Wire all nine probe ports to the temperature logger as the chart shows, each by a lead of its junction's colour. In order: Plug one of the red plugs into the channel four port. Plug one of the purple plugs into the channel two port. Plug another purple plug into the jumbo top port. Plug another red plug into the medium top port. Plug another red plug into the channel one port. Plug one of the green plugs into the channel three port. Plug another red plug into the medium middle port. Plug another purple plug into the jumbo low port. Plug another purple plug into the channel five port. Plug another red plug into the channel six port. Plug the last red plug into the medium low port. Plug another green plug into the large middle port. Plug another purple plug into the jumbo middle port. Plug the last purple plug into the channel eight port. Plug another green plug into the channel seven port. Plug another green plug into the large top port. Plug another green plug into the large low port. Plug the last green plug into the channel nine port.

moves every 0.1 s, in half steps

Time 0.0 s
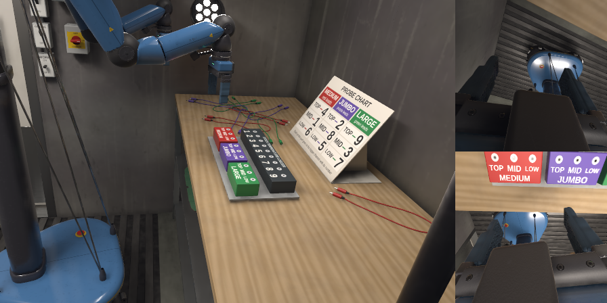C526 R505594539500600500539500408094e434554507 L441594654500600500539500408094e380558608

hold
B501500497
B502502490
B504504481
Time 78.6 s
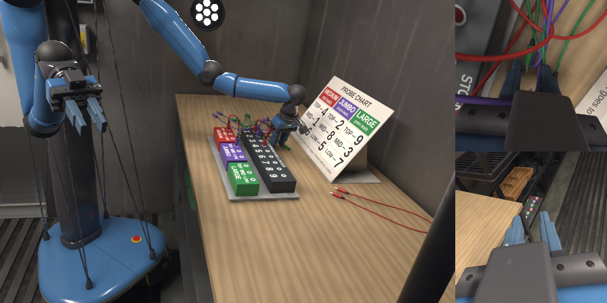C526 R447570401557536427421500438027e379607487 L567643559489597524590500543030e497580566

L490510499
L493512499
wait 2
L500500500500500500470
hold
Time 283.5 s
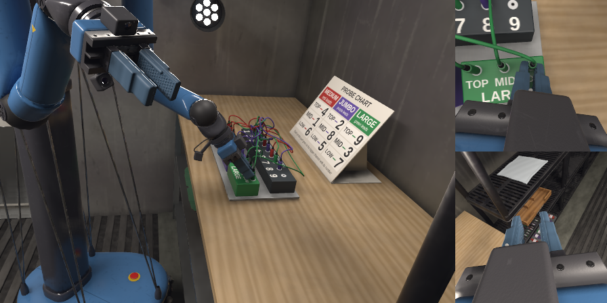C526 R486534351570536438434500425027e405571424 L533629471564576496493501400010e441571529

L501504502499500503500
L502502499498498501500
hold
hold
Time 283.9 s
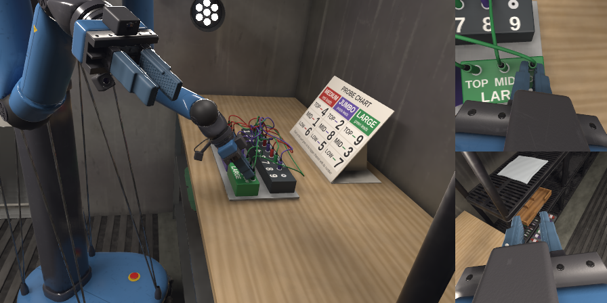C526 R487534352570536438434500425027e405571424 L533629471564577496494500400010e441571529

hold
L500502500500500500517
hold
hold
hold
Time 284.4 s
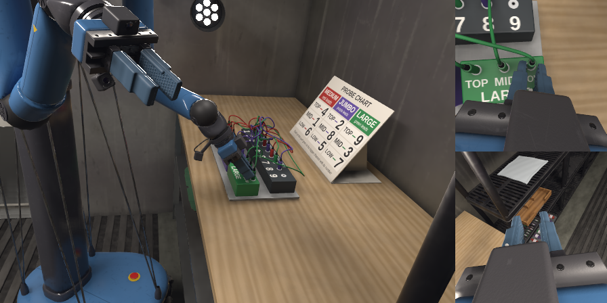C526 R487534352570536438434500425027e405571424 L533629471564577496494500400023e441571529

hold
hold
L498496501
L485480502
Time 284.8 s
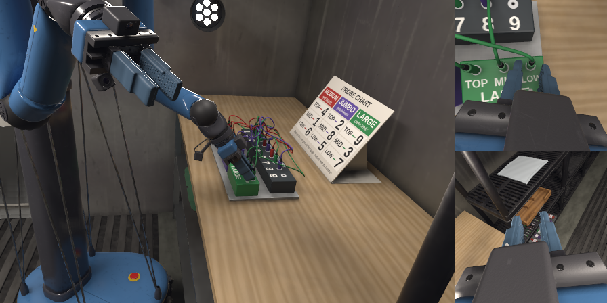C526 R487534351570536438434500425027e405571424 L533628471564577496494500400027e441571529

L471462502500500500497
L473450506503500501500
L484444512505500502500
L488436527511502507500
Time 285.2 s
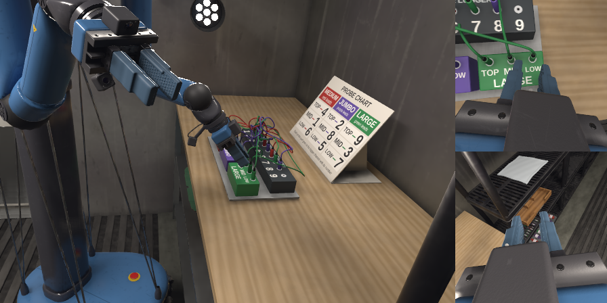C526 R487534352570536438434500425027e405571424 L528617473563578498494502400024e437571533

L490432543518504511500
L489436566523506517500
L488442588528508521500
L487454599528510525500
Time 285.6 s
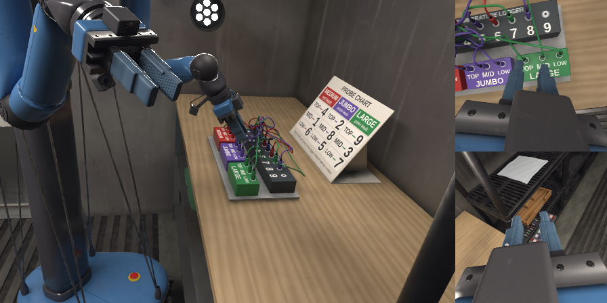C526 R487534351570536438434500425027e405571424 L525603489552585509486518403024e435571534

L488468605526512529500
L489478607521516534500
L489486607518520536500
L490490604513524534500
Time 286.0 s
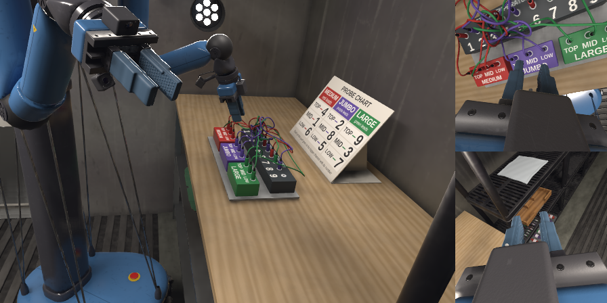C526 R487534352570536438434500425027e405571424 L523599512532594516467526409024e435571532

L491494602510524534500
L489498598504526532500
L488500596498530529500
L488502596493532520500
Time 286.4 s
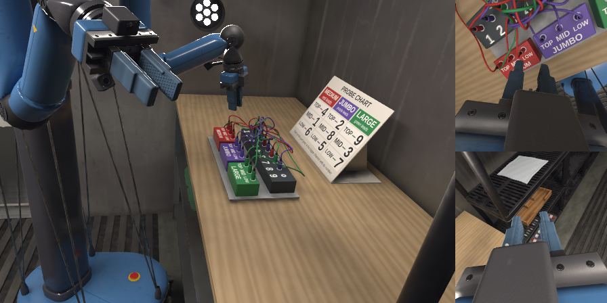C526 R487534351570536438434500425027e405571424 L520598533514598511443517419024e438571529

L489504598491532512500
L487508599492532507500
L486510597490534503500
L485514596489534501500
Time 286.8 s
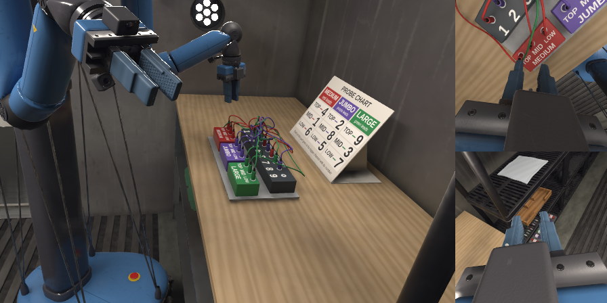C526 R487534352570536438434500425027e405571424 L518599551511599501426508433024e441571528

L484520597490532499500
L481530596490530499500
L480536590488528500500
L481548568484526504500
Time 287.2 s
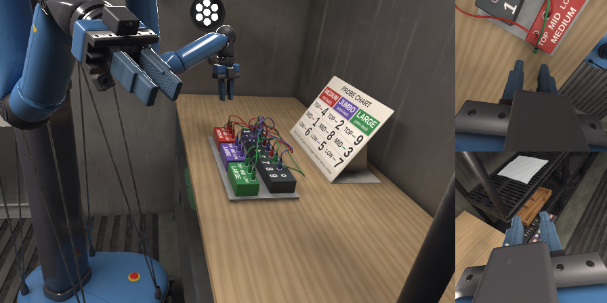C526 R487534352570536438434500425027e405571424 L514607573509599487411502454024e447571532

L484558546482522508500
L490558519483518510500
L496554500484516509500
L498546492490510506500
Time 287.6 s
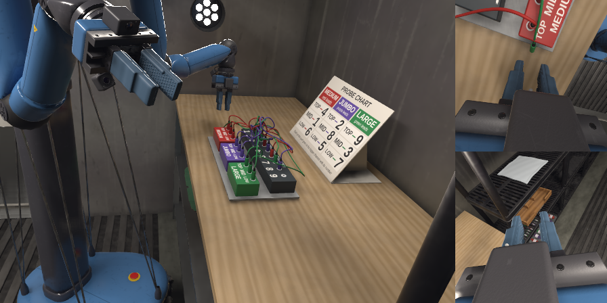C526 R487534352570536438434500425027e405571424 L512618577501597474406491466024e452570538

L500534491496506500500
L501518493
L499506498500500500500
hold
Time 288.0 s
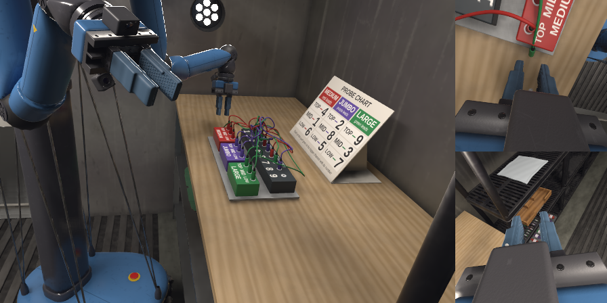C526 R487534351570536438434500425027e405571424 L512623575499596472406490468024e453570538

hold
hold
hold
L500518496505508509497
L500538491512516516497
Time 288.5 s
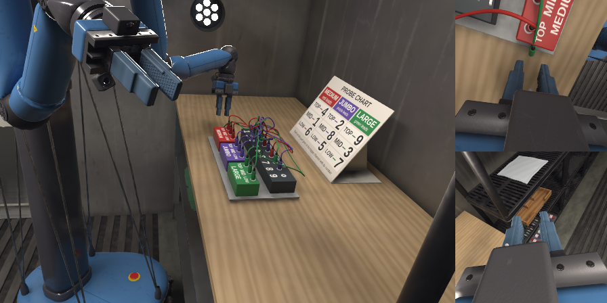C526 R487534352570536438434500425027e405571424 L512623575499596473406490469024e453570539

L499548489512516516500
L499548489509512511500
L499546489506508506500
L497542490504504502500
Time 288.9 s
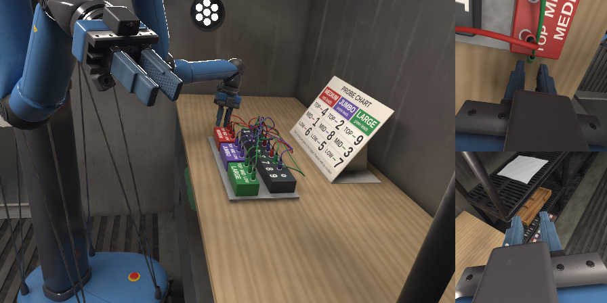C526 R487534352570537438434500425027e405571424 L511635573485597481404481479021e455570538

L496530493
L496518498
hold
L500502500
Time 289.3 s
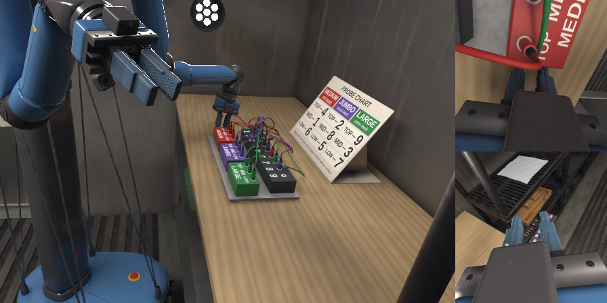C526 R487534352570536438434500425027e405571424 L511640572484597482404481479021e455570538

L500500500500500500479
hold
hold
hold
hold
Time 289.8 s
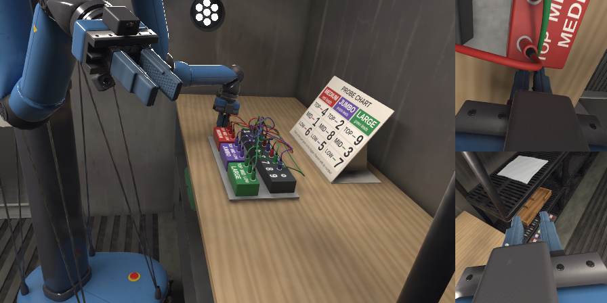C526 R487534352570536438434500425027e405571424 L511640572484597482404481479011e455570538

hold
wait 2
L499482503
L499462503499498498500
L499446503498492497500
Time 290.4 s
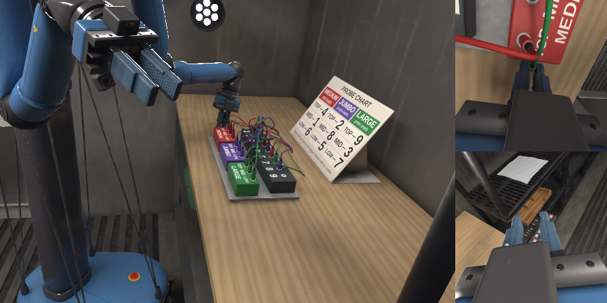C526 R487534352570536438434500425027e405571424 L511637572485597482404481479010e454570537

L501434502497486495500
L504422500498478492500
L510412494496468489500
L519410485496458484500
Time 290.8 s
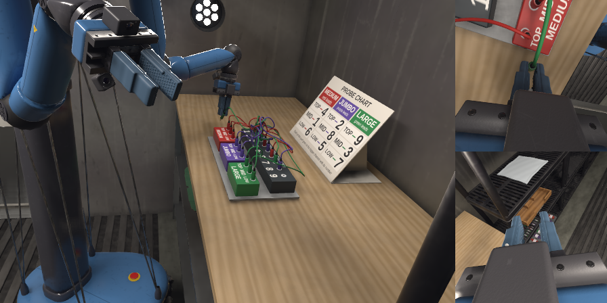C526 R487534352570536438434500425027e405571424 L512619572495597478408487463010e452570536

L526412474494452481500
L534420462493448479500
L541430454492446477500
L548446443491446475500
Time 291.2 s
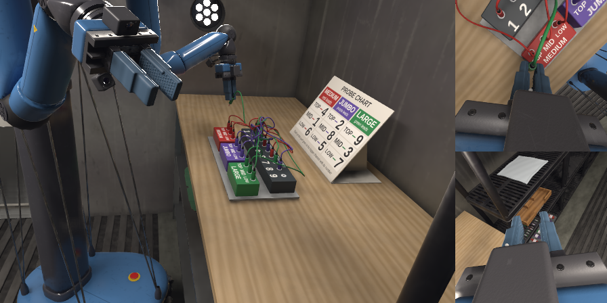C526 R487534352570536438434500425027e405571424 L519601564520595477428498431010e447571532

L551458436491444475500
L551468432492444474500
L549476428493444476500
L548482427493446476500
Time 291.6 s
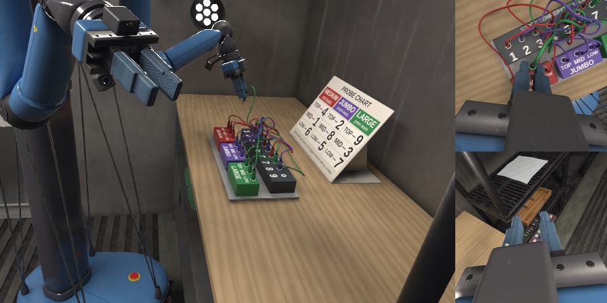C526 R487534352570536438434500425027e405571424 L530594550544589486463504407010e437571526

L547486425493450476500
L544490424493454479500
L542494423494458481500
L540496417496466484500
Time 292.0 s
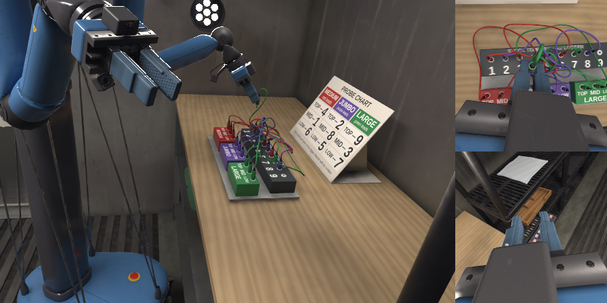C526 R487534351570536438434500425027e405571424 L540592533560580501499502400010e429570528

L541498410496474489500
L542502400498484492500
L539510398498492497500
L531512413
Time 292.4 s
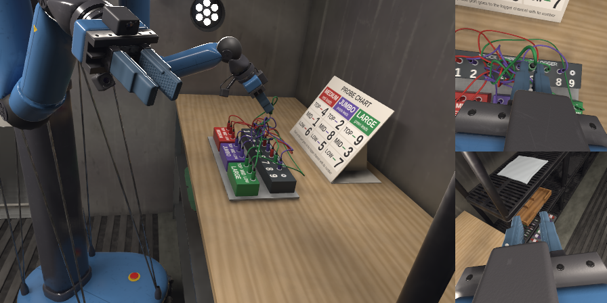C526 R487534352570536438434500425027e405571424 L548593512564577509514501401010e438571530

L523514432
L518514442
L518516446
L518522446
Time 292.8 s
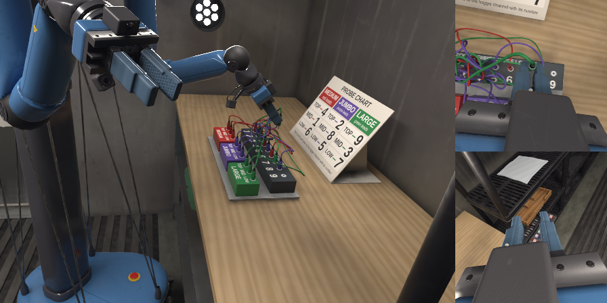C526 R487534352570536438434500425027e405571424 L553596498564577509514500401010e446571526

L517528449
L516532452
L515536453
L511542459
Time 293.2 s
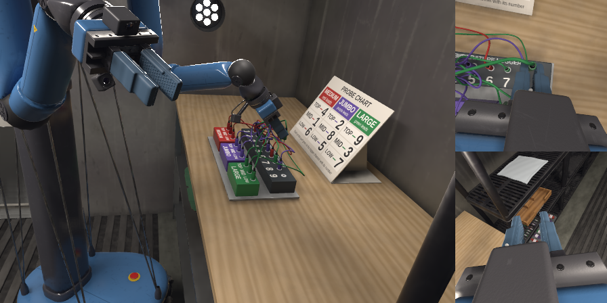C526 R487534352570536438434500425027e405571424 L557603487564577509514500401009e452570522

L512544464
L508548473
L506548478
L504544486
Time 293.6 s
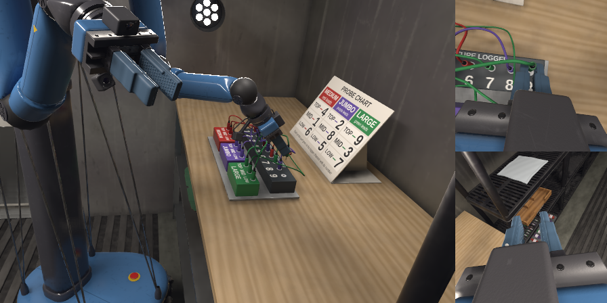C526 R487534352570536438434500425027e405571424 L559614481564577509514500401010e455570520

L502534492
L501518497
hold
hold
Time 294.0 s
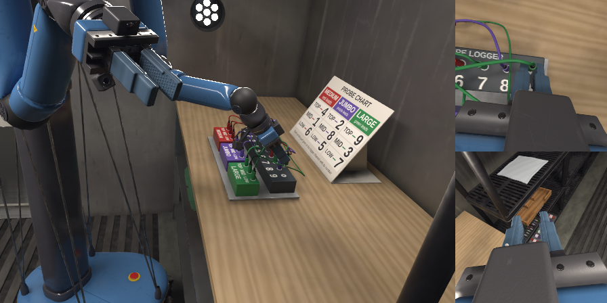C526 R487534352570536438434500425027e405571424 L559619480564577509513500401010e455570519

hold
L500510500
L500520500
L500522500
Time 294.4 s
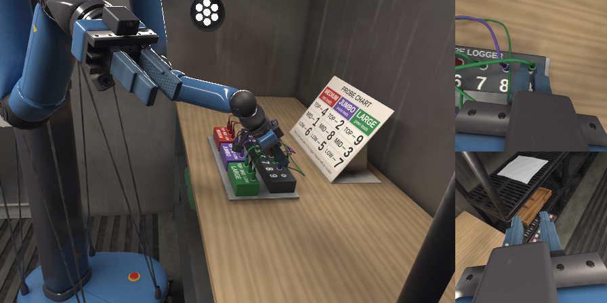C526 R487534352570536438434500425027e405571424 L559621480564577509513500401010e456570519

L499522498
L499518498
L500514500
L500512500
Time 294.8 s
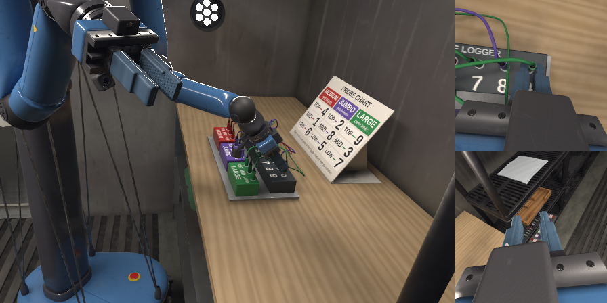C526 R487534352570536438434500425027e405571424 L559625480564577509513500401010e456569519

L498510501
L500506500
hold
hold
L500510500
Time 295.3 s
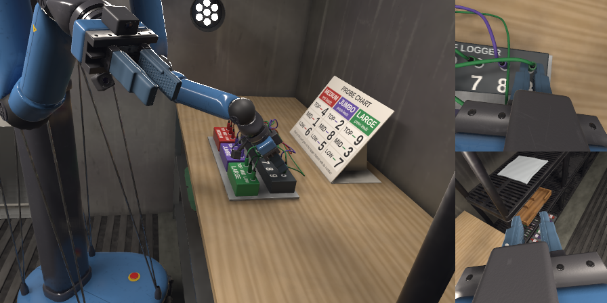C526 R487534352570536438434500425027e405571424 L559626480564577509513500401010e456569519

L498518501
L495526503502500503500
L491530508504500507500
L489532509503500510500
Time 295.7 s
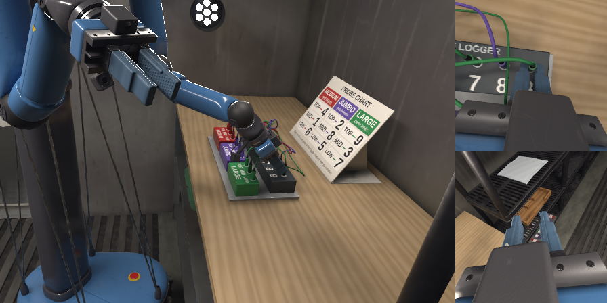C526 R486534352570536438434500425027e405571424 L559628480564576509513501401010e456569519

L489530509
hold
hold
L496516505500500504500
L500506500499500503500
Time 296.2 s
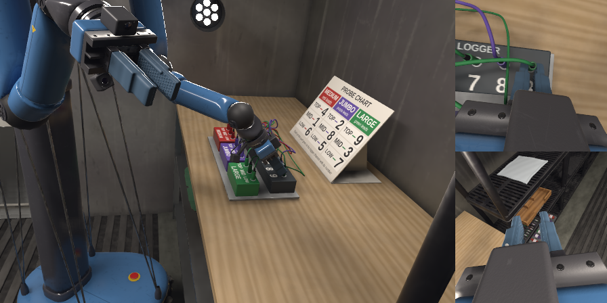C526 R486534351570536438434500425027e405571424 L559629480564576509513501401010e456569519

L500504500499500503500
hold
L501504502
hold
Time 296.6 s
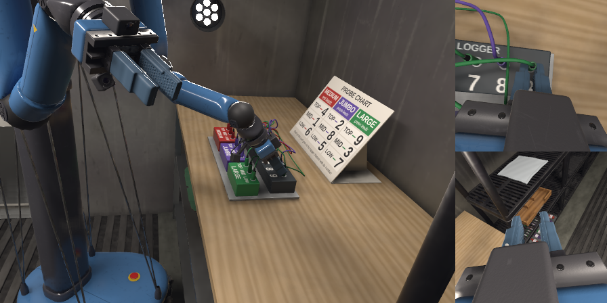C526 R487534352570536438434500425027e405571424 L559629480564577509513500401010e456569519

L500500500
hold
hold
hold
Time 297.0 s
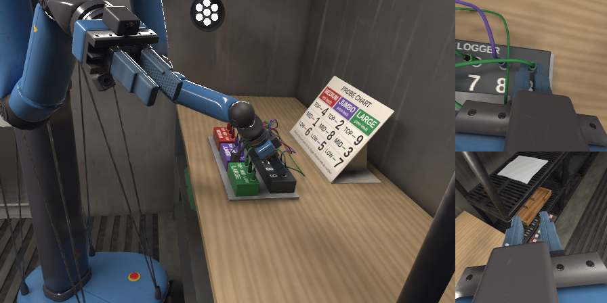C526 R487534352570536438434500425027e405571424 L559629480563577509513500401010e456569519

L500500500499500498517
hold
hold
hold
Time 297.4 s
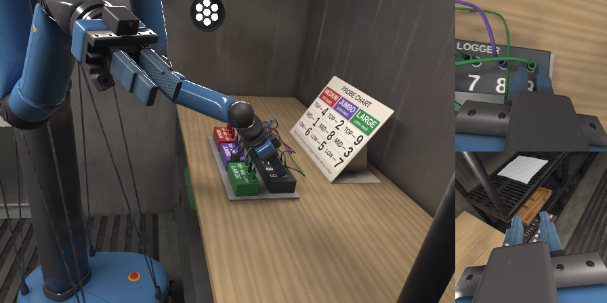C526 R487534351570536438434500425027e405571424 L559629480564576508513500401021e456569519

hold
hold
hold
L487486498
L475470496
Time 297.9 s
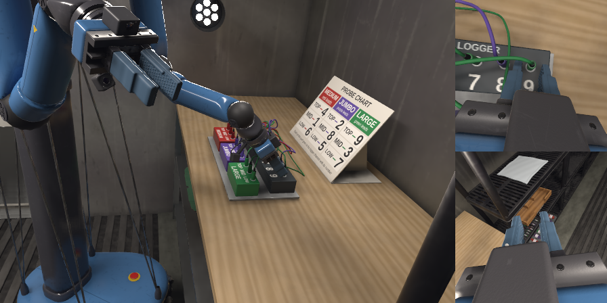C526 R487534351570536438434500425027e405571424 L558628480564576508513500401027e455570519

L476458498
L484450500
L486436499
L480426497
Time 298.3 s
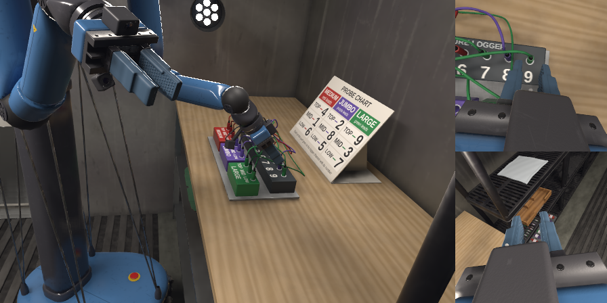C526 R487534352570536438434500425027e405571424 L553616479564576508513500401027e451570521

L477426497502498499500
L475428496
L473438497
L473448497501500502500
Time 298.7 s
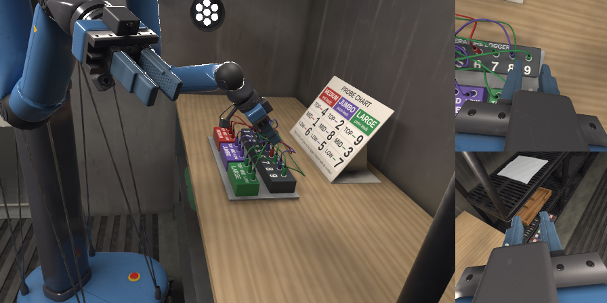C526 R487534351570536438434500425027e405571424 L548601479564576509514500401027e449571523

L477460497
L485470497498500501500
L492484498
L497494499
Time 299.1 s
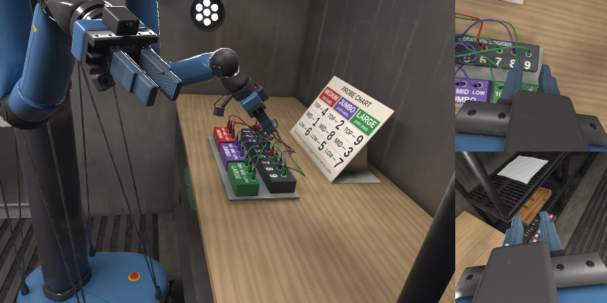C526 R487534352570536438434500425027e405571424 L544594478564577508513500401027e448571523

hold
hold
hold
hold
